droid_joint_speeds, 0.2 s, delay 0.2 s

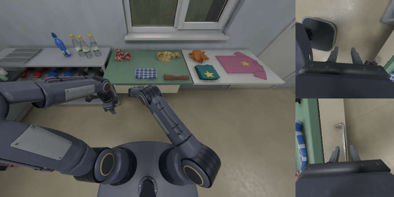R joints -37 89 -18 55 -62 49 -2, 653 22 691, 58 -42 -69, -77 0 -64, 32. L joints -2 10 5 122 -26 54 -57, 352 215 892, 0 0 -100, 99 17 0, 40. Torso joints 436. Base. Head 0 54. Camera 46 2 1439, 58 0 -81, 0 -100 0

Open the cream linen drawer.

[0.11, 0.13, 0.00, -0.20, 0.01, 0.01, -0.10, 0.71, 0.00, 0.00, 0.00, 0.00, 0.00, 0.00, 0.00, 0.64, 0.000, 0.000, 0.000, 0.00, 0.00, 0.00]
